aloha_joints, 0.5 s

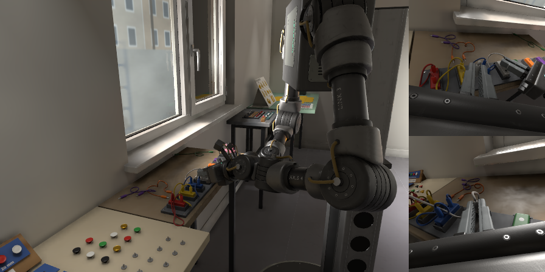R joints 0 11 -67 79 50 3 19, 442 -40 790, 96 27 -12, 27 -96 0, 8. L joints -6 36 -49 114 11 -16 20, 408 115 858, 74 -58 -34, -62 -79 0, 8. Torso joints 832. Base. Camera 258 985 1235, 15 -95 -27, -99 -15 -2
[-0.101, 0.632, -0.859, 1.987, 0.186, -0.282, 0.356, 0.07, 0.004, 0.186, -1.171, 1.375, 0.877, 0.050, 0.331, 0.07, 0.832, 0.000, 0.000, 0.000]

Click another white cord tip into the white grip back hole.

[-0.098, 0.632, -0.859, 1.987, 0.184, -0.285, 0.359, 0.00, 0.017, 0.194, -1.194, 1.376, 0.884, 0.019, 0.346, 0.00, 0.831, 0.000, 0.000, 0.000]
